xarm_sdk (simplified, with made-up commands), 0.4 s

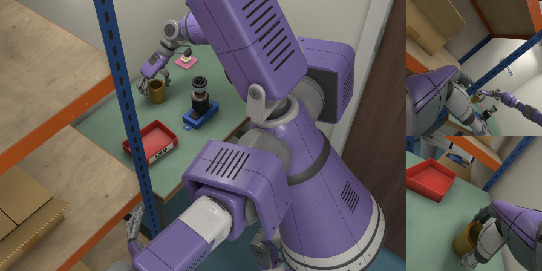R 610 -264 53, 0 0 -100, 46 89 0, 70, tips 15 4 125, 24 89 125, 6 89 125, -10 40 66. L 230 243 230, 4 -100 -3, -100 -4 -8, 96, tips 15 12 123, 21 -106 124, 4 -106 125, -13 -107 122. Base. Camera -139 626 1170, 34 -54 -77, -86 -50 -3
right.set_servo_cartesian([610.0, -264.2, 52.6, -179.9, -0.1, 152.4])
right.set_gripper_position(622)
right.move_thumb(14.7, 3.7, 124.5)
right.move_index(24.1, 88.7, 125.4)
right.move_middle(6.0, 89.3, 125.4)
right.move_ring(-9.9, 40.4, 65.7)
left.set_servo_cartesian([229.8, 242.7, 230.3, -112.4, -85.2, -155.5])
left.set_gripper_position(850)
left.move_thumb(15.1, 12.0, 123.1)
left.move_index(21.1, -105.7, 124.2)
left.move_middle(4.0, -106.2, 125.3)
left.move_ring(-12.5, -106.9, 121.5)
base.move(0.0, 0.0, 0.0)

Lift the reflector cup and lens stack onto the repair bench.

right.set_servo_cartesian([610.0, -264.4, 69.1, -179.9, -0.1, 152.4])
right.set_gripper_position(599)
right.move_thumb(15.3, 7.8, 124.5)
right.move_index(23.6, 86.8, 125.4)
right.move_middle(6.0, 87.4, 124.9)
right.move_ring(-9.9, 40.4, 65.9)
base.move(0.1, 0.0, 0.0)
